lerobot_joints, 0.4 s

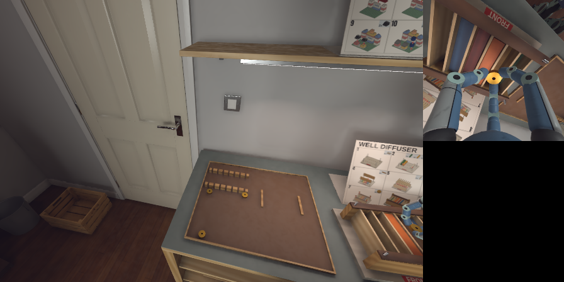R joints 38 34 81 5 60 -134, 454 -346 1031, 1 1 -100, -7 100 1, 22, tips 0 -19 146, 17 9 146, -16 10 146. Torso joints 307. Base. Camera 55 229 1574, 78 18 -60, 22 -98 0
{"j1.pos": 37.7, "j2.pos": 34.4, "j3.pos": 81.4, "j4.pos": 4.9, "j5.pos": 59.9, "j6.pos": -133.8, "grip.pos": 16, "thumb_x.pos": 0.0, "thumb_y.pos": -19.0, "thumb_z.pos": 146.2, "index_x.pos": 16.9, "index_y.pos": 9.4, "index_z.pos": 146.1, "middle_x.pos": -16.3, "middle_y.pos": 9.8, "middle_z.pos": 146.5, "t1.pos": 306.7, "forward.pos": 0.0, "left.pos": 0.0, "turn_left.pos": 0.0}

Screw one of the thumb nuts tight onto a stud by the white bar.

{"j1.pos": 46.4, "j2.pos": 39.9, "j3.pos": 70.4, "j4.pos": 5.0, "j5.pos": 65.5, "j6.pos": -150.8, "grip.pos": 5, "thumb_x.pos": 0.0, "thumb_y.pos": -13.1, "thumb_z.pos": 144.5, "index_x.pos": 9.9, "index_y.pos": 5.3, "index_z.pos": 143.1, "middle_x.pos": -9.2, "middle_y.pos": 5.7, "middle_z.pos": 143.3, "t1.pos": 306.7, "forward.pos": 0.0, "left.pos": 0.0, "turn_left.pos": 0.0}
